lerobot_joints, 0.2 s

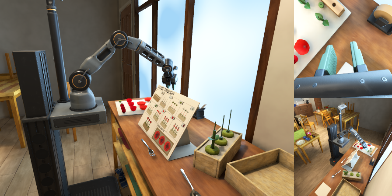R joints 5 39 84 39 42 103, 657 29 229, 37 39 -84, 72 -69 0, 31. Torso joints 577. Base. Camera 94 -1040 500, 32 90 -28, 94 -33 0
{"j1.pos": 4.8, "j2.pos": 39.4, "j3.pos": 83.5, "j4.pos": 39.0, "j5.pos": 42.0, "j6.pos": 102.9, "grip.pos": 33, "t1.pos": 576.8, "forward.pos": 0.0, "left.pos": 0.0, "turn_left.pos": 0.0}

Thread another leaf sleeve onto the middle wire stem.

{"j1.pos": -0.9, "j2.pos": 44.6, "j3.pos": 80.3, "j4.pos": 39.6, "j5.pos": 41.3, "j6.pos": 100.5, "grip.pos": 33, "t1.pos": 576.8, "forward.pos": 0.0, "left.pos": 0.0, "turn_left.pos": 0.0}
